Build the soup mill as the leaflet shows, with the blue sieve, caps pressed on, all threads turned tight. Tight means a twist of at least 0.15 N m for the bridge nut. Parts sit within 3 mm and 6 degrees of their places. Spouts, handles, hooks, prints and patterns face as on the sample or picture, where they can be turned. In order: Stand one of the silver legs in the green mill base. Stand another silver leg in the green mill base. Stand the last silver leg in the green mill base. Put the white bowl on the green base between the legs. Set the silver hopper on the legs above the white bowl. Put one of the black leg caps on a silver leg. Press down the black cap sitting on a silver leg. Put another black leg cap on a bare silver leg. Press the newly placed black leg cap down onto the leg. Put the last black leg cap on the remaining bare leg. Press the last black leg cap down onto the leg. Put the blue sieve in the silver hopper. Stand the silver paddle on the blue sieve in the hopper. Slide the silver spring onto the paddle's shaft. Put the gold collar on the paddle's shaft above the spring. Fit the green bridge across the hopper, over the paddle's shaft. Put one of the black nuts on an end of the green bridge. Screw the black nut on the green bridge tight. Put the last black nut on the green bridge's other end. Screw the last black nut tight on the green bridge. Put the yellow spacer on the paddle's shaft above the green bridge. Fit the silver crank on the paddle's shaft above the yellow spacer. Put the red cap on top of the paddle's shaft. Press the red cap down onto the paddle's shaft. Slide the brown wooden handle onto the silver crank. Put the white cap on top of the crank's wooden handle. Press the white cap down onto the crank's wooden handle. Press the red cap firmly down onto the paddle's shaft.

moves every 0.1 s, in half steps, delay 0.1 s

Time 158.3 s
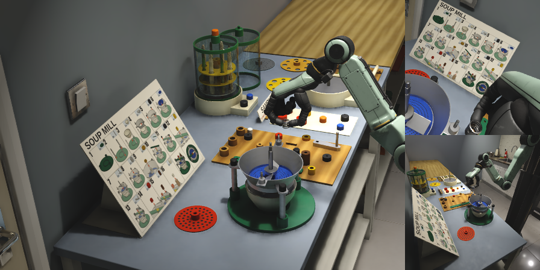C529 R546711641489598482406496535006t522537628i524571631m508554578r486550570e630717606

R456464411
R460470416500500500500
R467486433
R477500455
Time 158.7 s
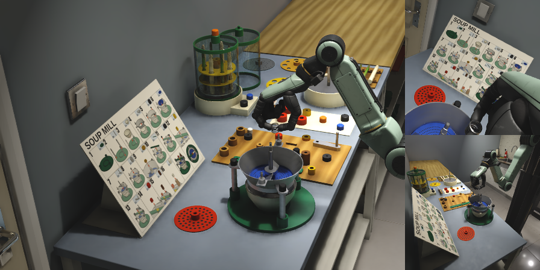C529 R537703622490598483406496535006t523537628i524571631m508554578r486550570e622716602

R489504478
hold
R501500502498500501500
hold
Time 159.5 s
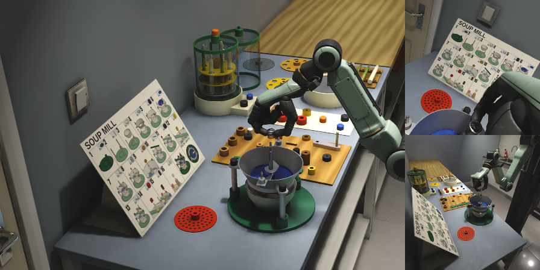C529 R534704617489598482406496535006t522537628i524571631m508554578r486550570e621716600

R498510494
R500510497
R502512499
R500516500
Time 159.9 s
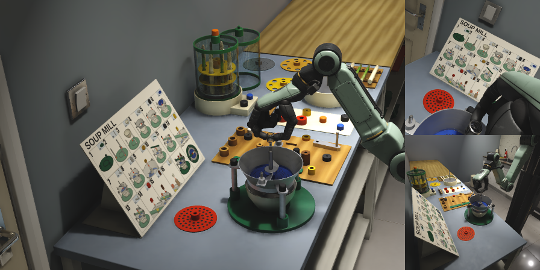C529 R534706616489598481406496535006t522537628i524571631m508554578r486550570e623717598

R500520500
R500528500
R501534502
R501536502
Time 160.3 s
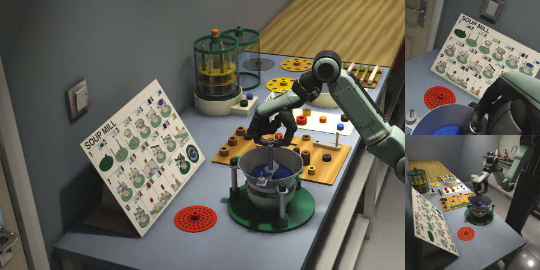C529 R534712616489598481406496535006t522537628i524571631m508554578r486550570e626718597

R500536500
R500536500
R500534500
R500536500
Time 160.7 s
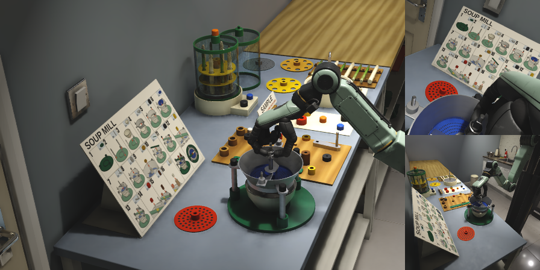C529 R534720616489598481406496535006t522537628i524571631m508554578r486550570e632719595

R500534500500500500500
R502526499
R500518500
R500510500
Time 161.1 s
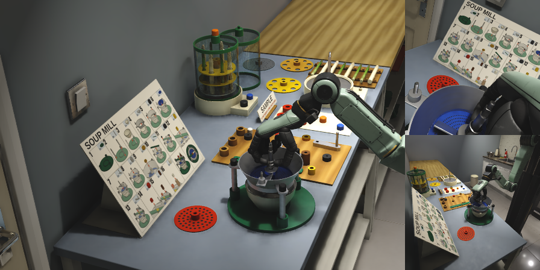C529 R534727616489598481406496535006t522537628i524571631m508554578r486550570e636720593

hold
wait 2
Rt500501500i500498499
Rt499500500i500499500
Rt500499500i500501500
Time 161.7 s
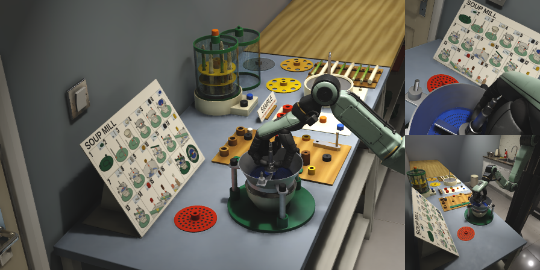C529 R534727616489598481406496535006t523537628i524571631m508554578r486550570e637720593

R500496500
R500484500t500499500i500501500
R500470500t500498500i500501500
R500448500t500494501i499506499m500500501r500500501
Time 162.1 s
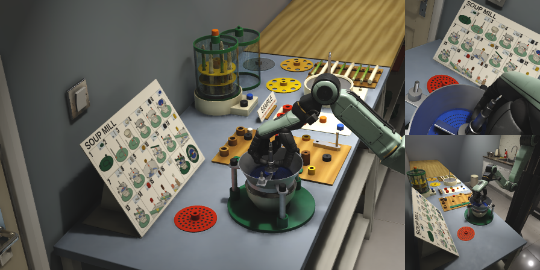C529 R534726616489598481406496535008t522536629i524573631m508554578r486550570e636720593

R500430503t500491501i499511499m500499505r500499505
R504422512500498500500t500490501i498512499m500500507r500499507
R513428528502496499500t499491501i498511500m500500507r500499507
R523468557500494497500t500496499m500499506r500499505
